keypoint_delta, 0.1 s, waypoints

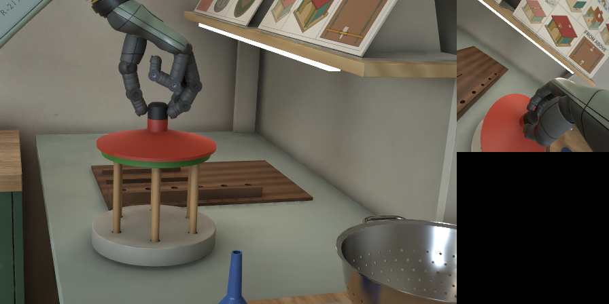R -100 206 1056, 0 100 -1, 98 1 20, 29, tips 19 33 147, 31 81 150, 8 81 150, -13 50 69. Base. Camera 436, 1 25 97, 100 -5 0

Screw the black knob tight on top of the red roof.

R500499499520501479481500527t500501501i500499500m500500500r500500500 B500500500
